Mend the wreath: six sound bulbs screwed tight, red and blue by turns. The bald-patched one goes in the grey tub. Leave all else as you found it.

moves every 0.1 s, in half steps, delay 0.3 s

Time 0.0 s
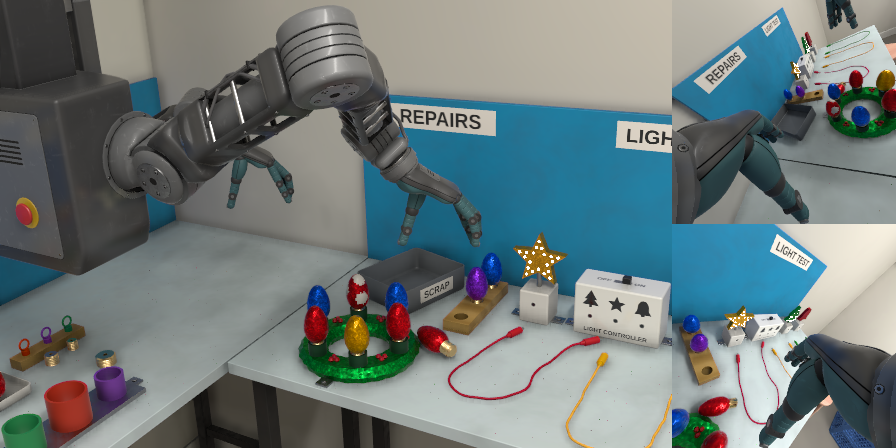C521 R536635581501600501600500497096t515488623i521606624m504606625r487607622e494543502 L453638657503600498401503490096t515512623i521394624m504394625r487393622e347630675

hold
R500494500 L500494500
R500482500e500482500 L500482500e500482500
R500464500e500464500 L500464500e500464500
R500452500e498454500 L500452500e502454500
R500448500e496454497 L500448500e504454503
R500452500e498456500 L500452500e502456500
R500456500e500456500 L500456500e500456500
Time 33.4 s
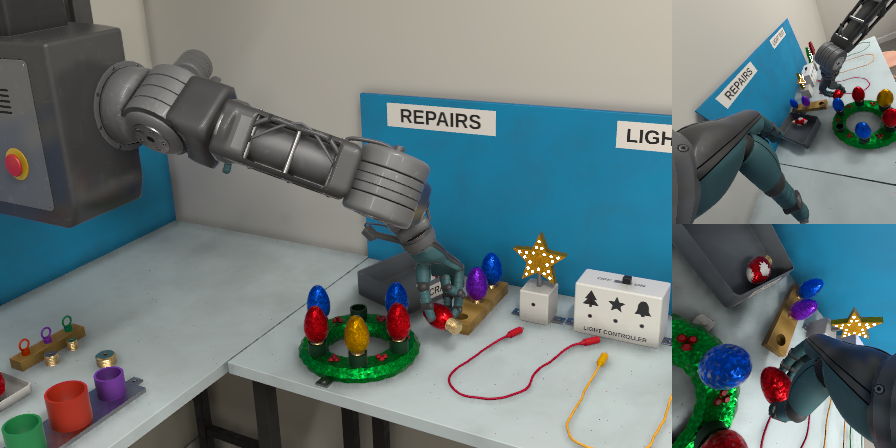C521 R538679599502588453570532564037t515517624i524569625m507569625r490542556e512590523 L453620657503600498401503490096t515512623i521394624m504394625r487393622e347611675

R474410522511462563500
R456432533515462566500e507504530
R436462544519464566500e505526543
R422484551522468563500e501542553
R413504554524470563500e496554560
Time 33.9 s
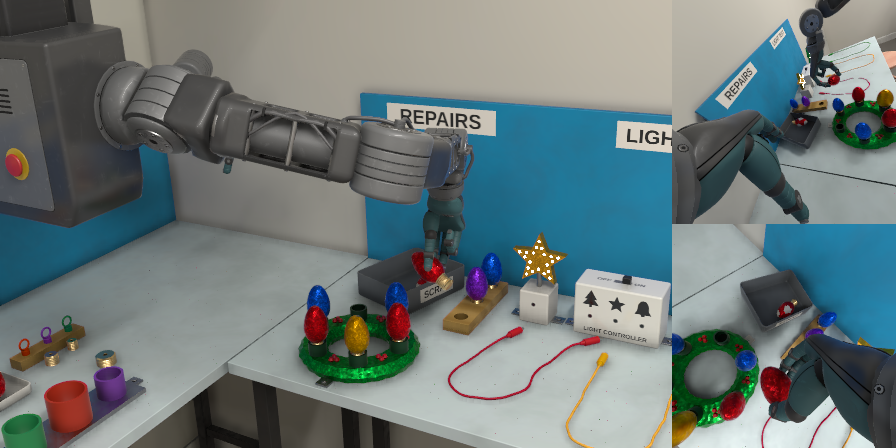C521 R534655602473584453525553581037t515517624i524569625m507569625r490542556e514582522 L453620657503600498401503490096t515512623i521394624m504394625r487393622e347611675

R415512554526470561500
R427532548528472560500
R441554538530476558500
R459570527530480552500
R475574518525484543500
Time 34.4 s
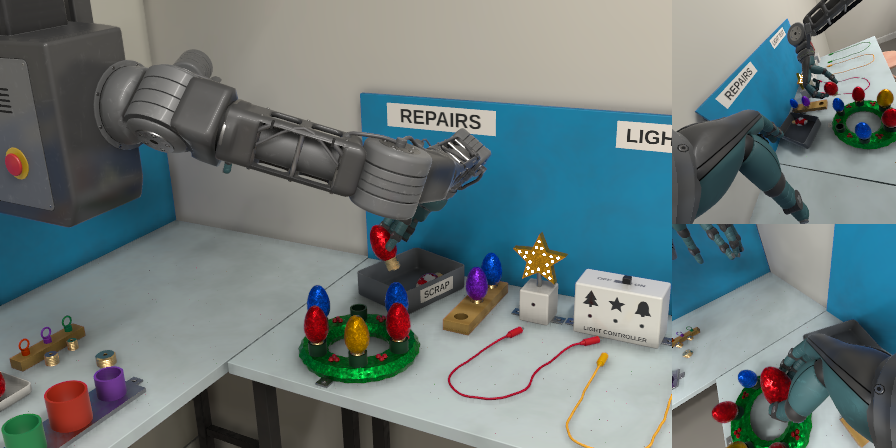C521 R512651616442569456471533590037t515517624i524569625m507569625r490542556e513593536 L453620657503600498401503490096t515512623i521394624m504394625r487393622e347611675

R486556510518490527500
R493534503510496514500
R502516498
hold
R500500500498500500500
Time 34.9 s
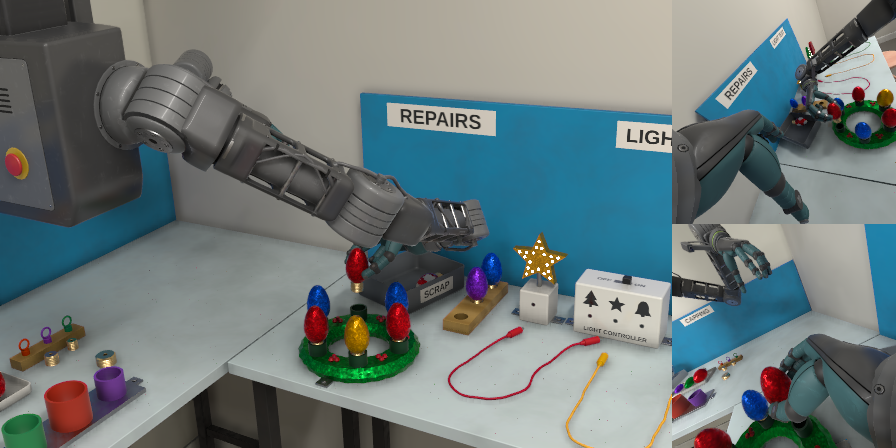C521 R501665623423550459450494586037t515517624i524569625m507569625r490542556e503610557 L453620657503600498401503490096t515512623i521394624m504394625r487393622e347611675

R500500500
hold
hold
R500504500
R500508500
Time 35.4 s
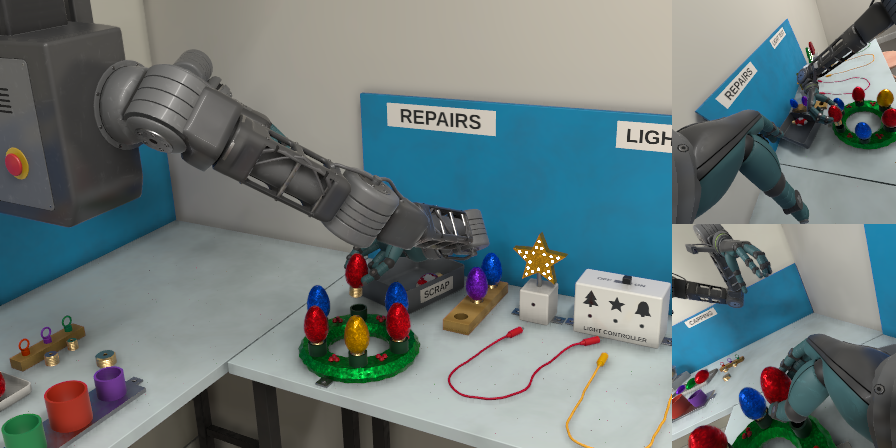C521 R501667623422548460450492586037t515517624i524569625m507569625r490542556e502611560 L453620657503600498401503490096t515512623i521394624m504394625r487393622e347611675

R500514500500502500500
R500520498
R500522498500502500500
R500522500
R502520500
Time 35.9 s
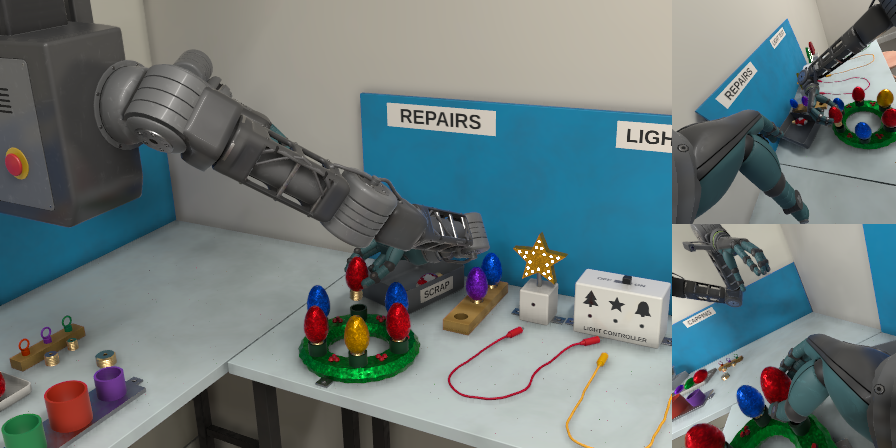C521 R501670623422548460451492587037t515517624i524569625m507569625r490542556e502612561 L453620657503600498401503490096t515512623i521394624m504394625r487393622e347611675

R502518500
R500516500
R498516502
R498512502
R500508500
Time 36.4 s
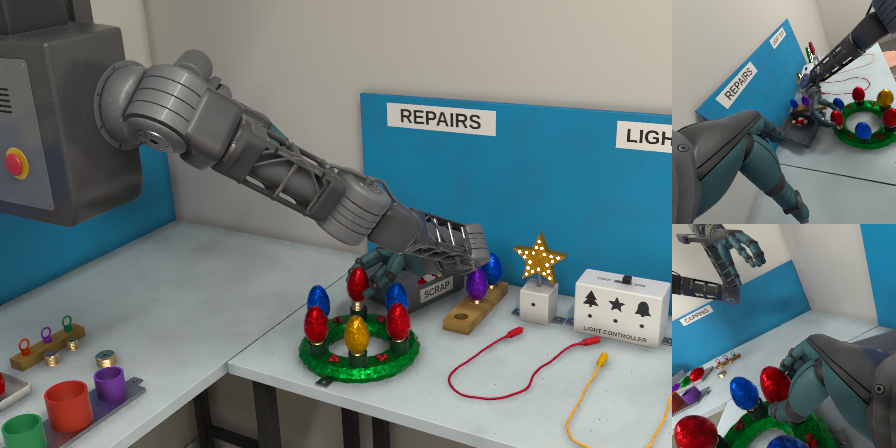C521 R502675622422548461451492587037t516516624i524569625m507569625r490542556e499613566 L453620657503600498401503490096t515512623i521394624m504394625r487393622e347611675

Rt499516497m499495498r500501500
hold
hold
R500500500504500499500t499507499i499495499m500497499
R500500500506498499500t500499500i500499500m501500500r500499500
R500500500506498499500t500498500i500502500m501502500
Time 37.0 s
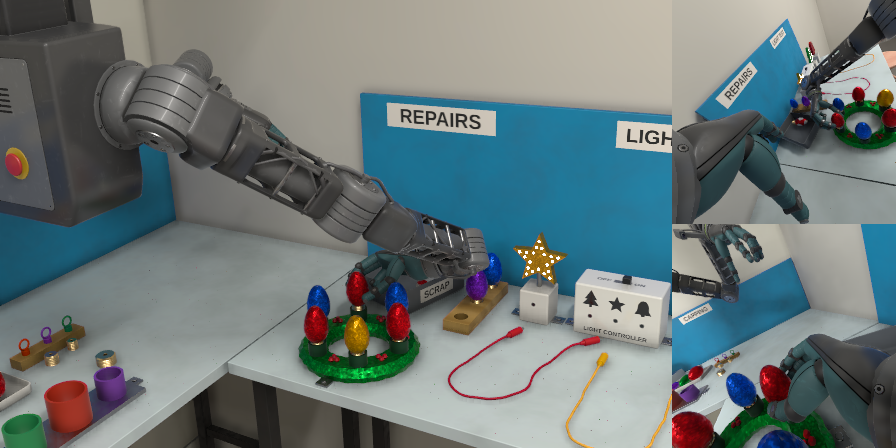C521 R501677622422548460451492587037t517517624i524570625m506569625r490543556e498613570 L453620657503600498401503490096t515512623i521394624m504394625r487393622e347611675

R500500500506498499500t500496500i500504500m500504500
R500500498506498499500t499491500i500513500m500514500r500499502
R498500498511494498500t498492500r500499505
R498498500525486494500t498497500r500498507
R496494499542476491500t499501500i500502500m500503500r500499506
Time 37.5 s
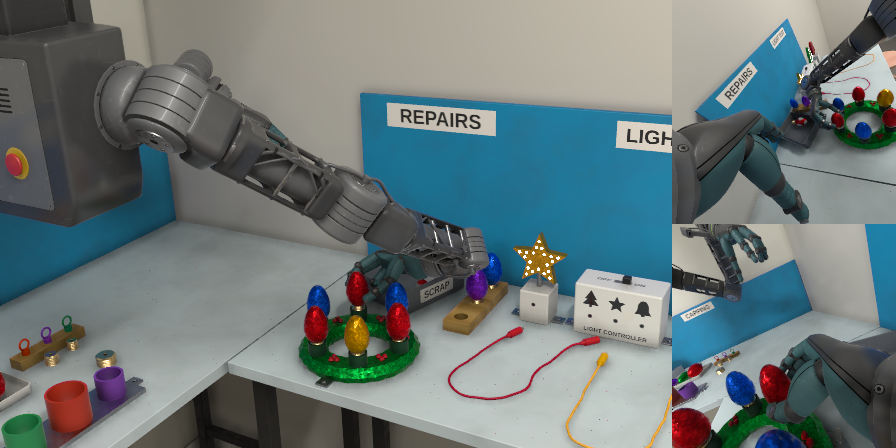C521 R501677623423551462450489586042t517514624i524573626m507571625r490542556e498613569 L453620657503600498401503490096t515512623i521394624m504394625r487393622e347611675

R496494497553468487500t499502500r500499505
R497496495555462485500r500500503e514492480
R495496495552458483500
R494494497550456482500
R494496497548452480500
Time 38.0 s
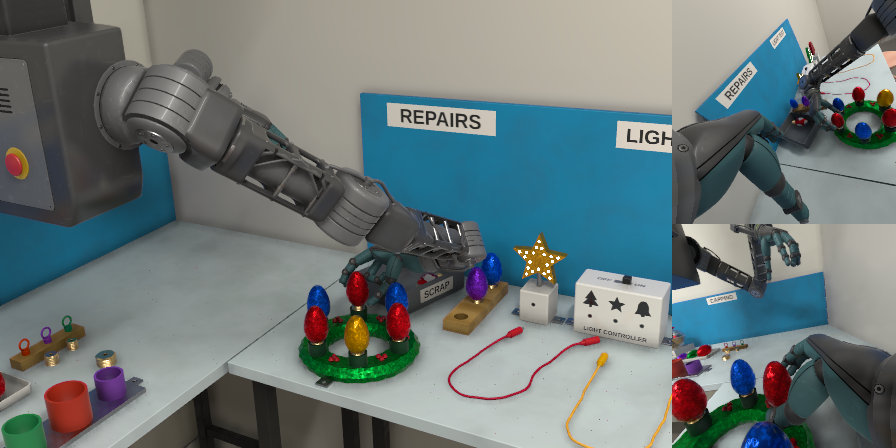C521 R501677622431563465438473574060t516509624i524584626m507584625r490540564e499613566 L453620657503600498401503490096t515512623i521394624m504394625r487393622e347611675

R495496495544450479500t500504500i500497500m500497500
R495496495541448477500t500508500i499497500
R493496495537448476500t500503500
R492498497533446475500t500509499i499495499m500495499r500500499
R494498497529446473500t500498500i500499500m500500501r500500501
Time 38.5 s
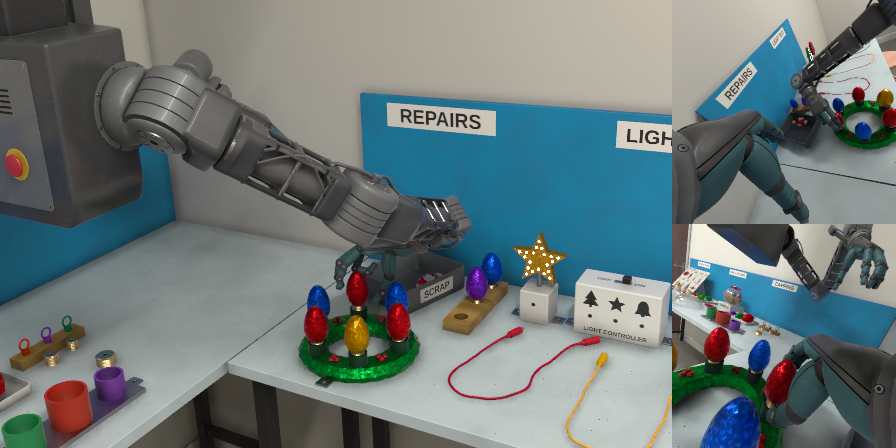C521 R501677622459589479409462520058t515510624i524583626m507583625r490540566e503611561 L453620657503600498401503490096t515512623i521394624m504394625r487393622e348611675

R494498497525448472500m500501500e515478484
R495498495519454475500t500503500i501495500m500496500r500500501
R496500497514464480500t500504500i500495500m500495500
R498500498508478487500t500505500i500495500
R498500498503490494500t500504500i500495500m500495500
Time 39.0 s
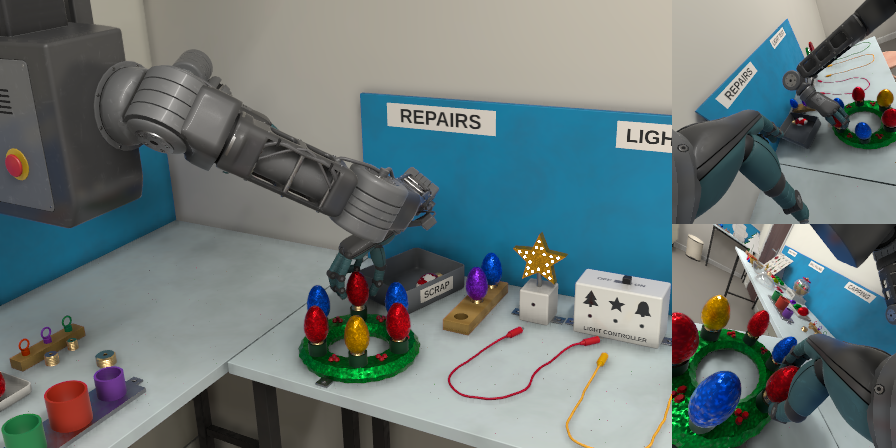C521 R500677621486599493406484469048t515516624i523579625m506580625r490540566e506607555 L453620657503600498401503490096t515512623i521394624m504394625r487393622e347611675

R500500500t500499500i500495500m500495500
Ri500499500m500495500
R500500502500500500500t500506499i500497499m500498499r500500499
R502500500500502500500t501519497i499492498m500494498r500500497
R502498500500510500500t502526494i499487497m499489496
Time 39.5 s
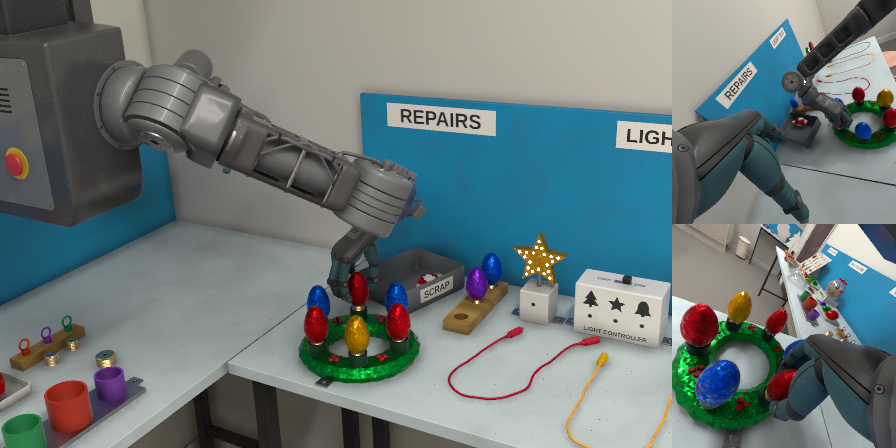C521 R500677621500600500415500447040t515518624i524573626m506573625r490540567e507605553 L453620657503600498401503490096t515512623i521394624m504394625r487393622e347611675

R500498500500522500500t501519496i499489498m499491497r500500497
R500498500500544500500t502519496i498488498m499489497r500500497
R500498500500566500500r500500497
R500500500500586500500t502520495r500500497
R500500500502600500500
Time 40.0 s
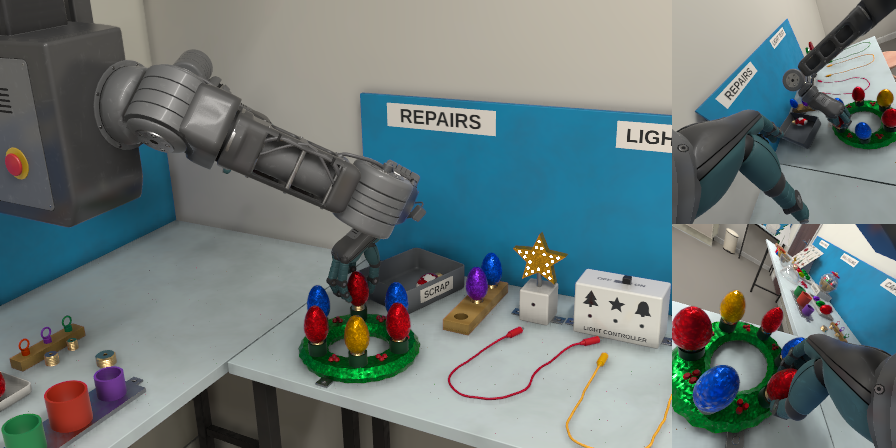C521 R500677621500600500410500457036t515520624i524572625m506572625r490540563e507605552 L453620657503600498401503490096t515512623i521394624m504394625r487393622e347611675

R500500500502606500500t502522495i499488497r500501497e508472408
R500500500502608500500t502524493i499486496m500488496
R500500500502604500500t503527492i499485496m500487495r500501498
R500500500502598500500t503528492i498485496r500501498
R502500500500586500500
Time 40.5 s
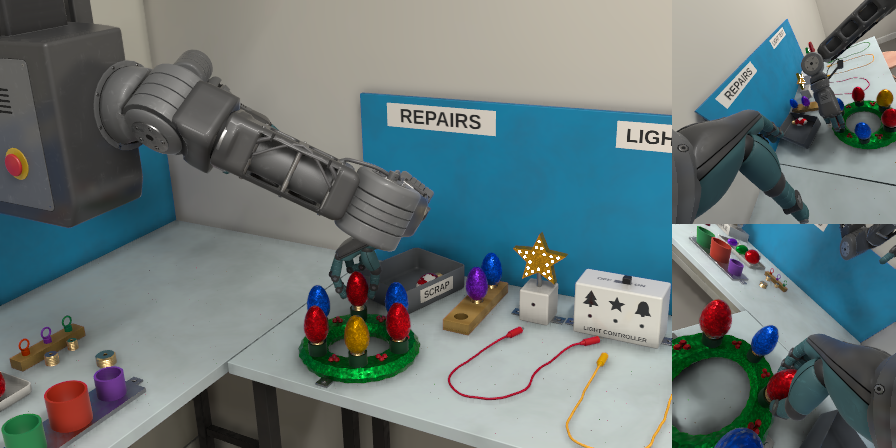C521 R500677621500600500409501540036t515520624i524572626m506572625r490541558e509602534 L453620657503600498401503490096t515512623i521394624m504394625r487393622e347611675

R500500500500574500500r500501499
R500500498502566500500
R500500498502562500500e489500472
R498500500500562502500e477528472
R498500502500564502500e464550471
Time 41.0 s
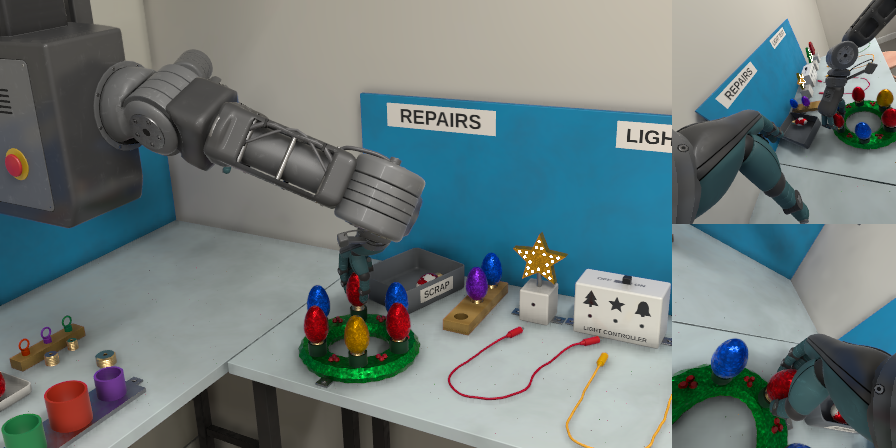C521 R500677621501600499466501594036t515521624i524572625m506571625r490542556e509593518 L453620657503600498401503490096t515512623i521394624m504394625r487393622e347611675

R500500502502566500500e450570471
R500500500500580500500
R500500500500596500500
R500500500500606498500
R500500500500610498500
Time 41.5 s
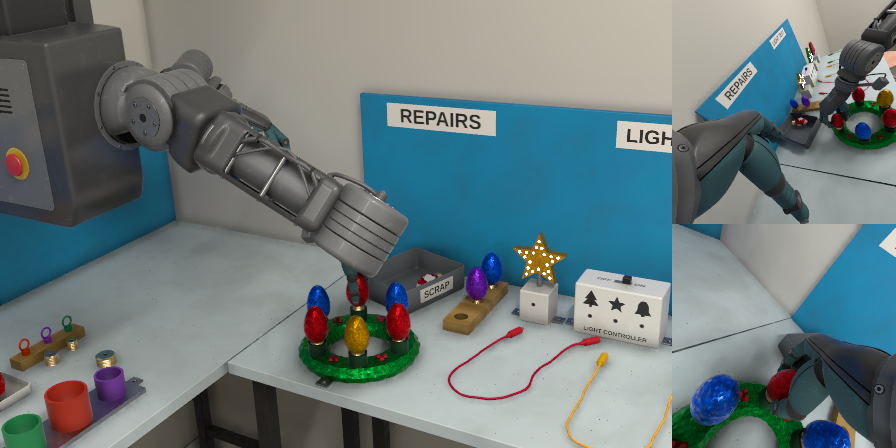C521 R500678621500600500524500597036t515521624i524572625m506572625r490543556e502601511 L453620657503600498401503490096t515512623i521394624m504394625r487393622e347611675

R502500500500610500500
R500498500500608500500
R500498500498598500500
R500498500498582500500t501523494i498487497m500490497
R500498500498558500500t501509498i499495499m500496499e465526559
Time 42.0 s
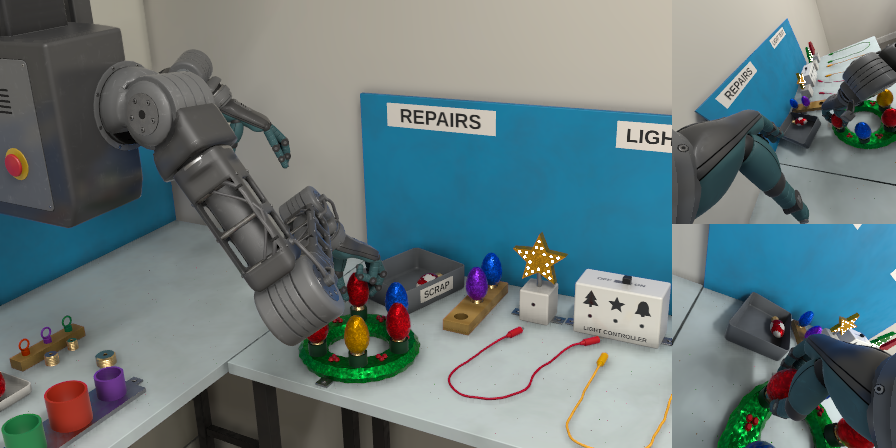C521 R500678621499600501589500545036t515521624i524572625m506571625r490543556e480629517 L453620657503600498401503490096t515512623i521394624m504394625r487393622e348611675

R498498500500534500500t500499500i500501500m500501500
R498498500500508500500t500497500i500503500m500503500
R498500500498486500500t500496500i500505500m500505500
R500500500498458500500t500492500i500508500m500508500r500499504
R500500500500434500500t500494500i500506500r500498506
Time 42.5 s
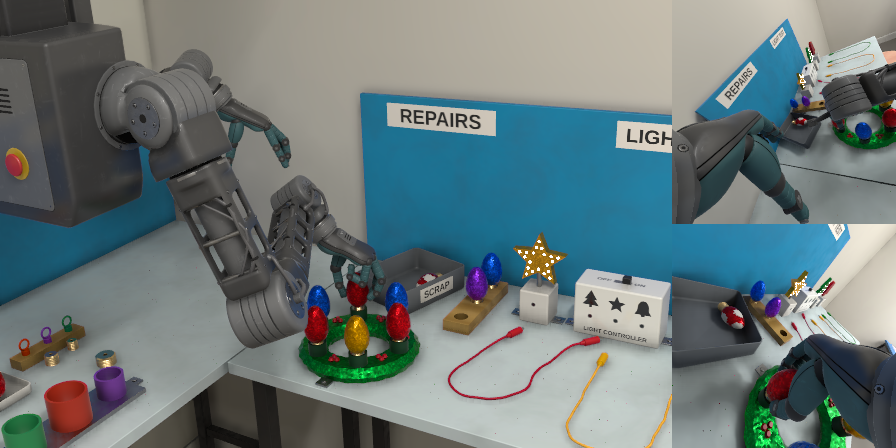C521 R500678621500600501598500481039t515519624i524573625m506573625r490543556e466640534 L453620657503600498401503490096t515512623i521394624m504394625r487393622e348611675

R500500498500414500500t500497500i500503500m500503500r500498507e563448418
R500500498500402500500r500499505
R502500500500394500500t500501500r500500504
R500500500500392500500e592396437
R498500500502392500500
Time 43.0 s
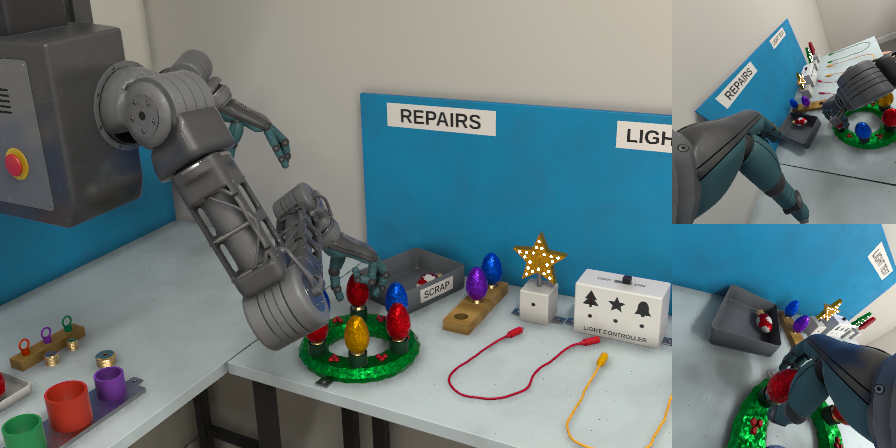C521 R500678621500600499594500534054t515512624i524581626m506581625r490540563e474634523 L453620657503600498401503490096t515512623i521394624m504394625r487393622e347611675

R498500500502394502500
R500498500500408502500
R502498500500422502500
R502498500502430502500e548434529
R504498501502434502500
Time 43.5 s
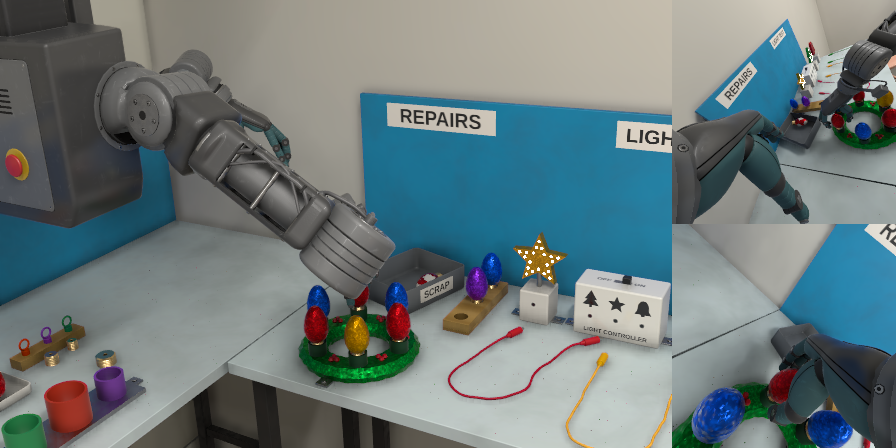C521 R500678621501600499525500597053t515513624i524581626m506581625r490541566e497608509 L453620657503600498401503490096t515512623i521394624m504394625r487393622e347611675

R506498499500438500500e521478528
R500500500500438500500
R500500502500432500500
R500500502500418500500
R500498502500406500500
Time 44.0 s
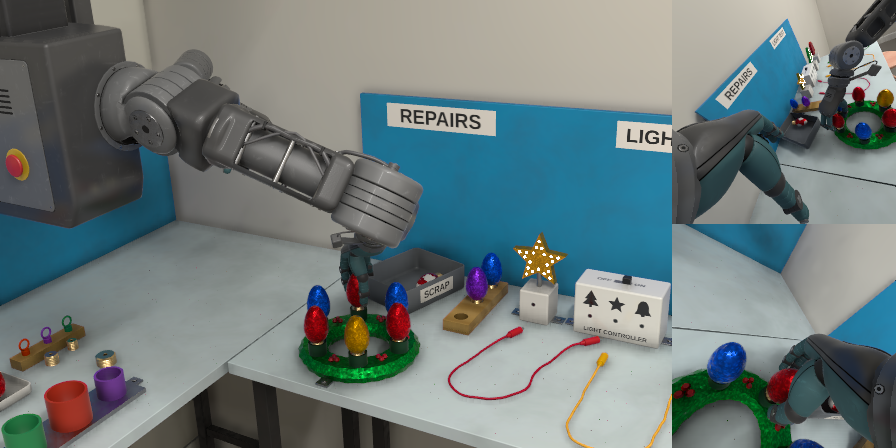C521 R500678620501600500465501594053t515513624i524581626m506581625r490541566e508594516 L453620657503600498401503490096t515512623i521394624m504394625r487393622e348611675

R500498502500398500500
R500500502500394500500
R500500500498394500500
R500500500498394498500
R500500500498394498500e497504589
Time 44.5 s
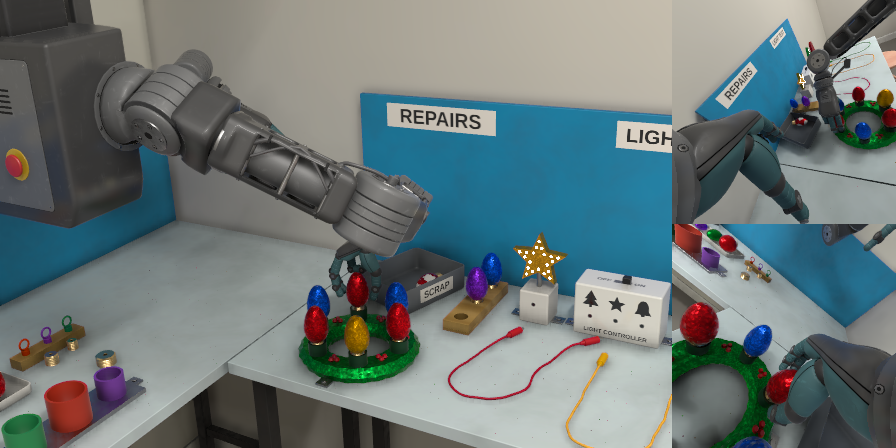C521 R500677621500600501408500538053t515513624i524581626m506581625r490541566e508603529 L453620657503600498401503490096t515512623i521394624m504394625r487393622e348611675

R502502500498394498500
R502502500498394498500
R500502500498396498500t500505500i500495500m501495500e500484559
R502500500498408498500e510464548
R504500499500426498500t500505500i500495500m500495500e514458537
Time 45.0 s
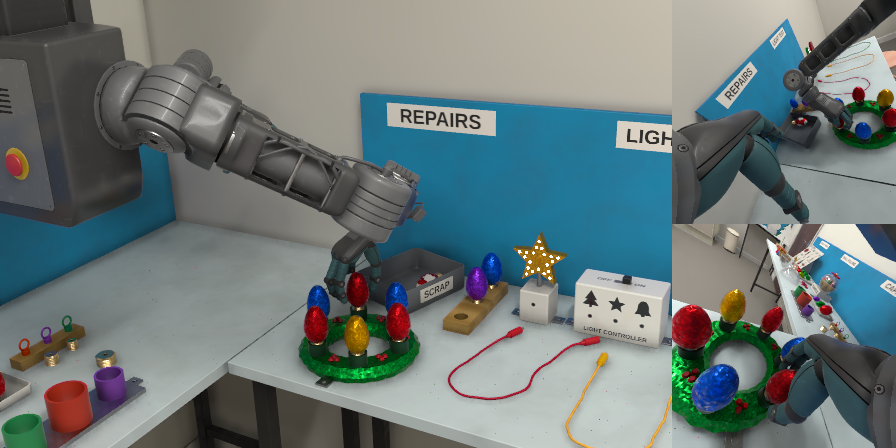C521 R500677621499600501417500445053t515513624i524581626m506581625r490541566e507606552 L453620657503600498401503490096t515512623i521394624m504394625r487393622e347611675

R502500498500450498500t500504500i500495500m500495500
R500502498500470500500t500504500i500494500m500495500e506482513
R498500500t500499500i500494500m500495500
Rt500501500i500499500m500499500
Rt500513498i499494499m500495498r500500499
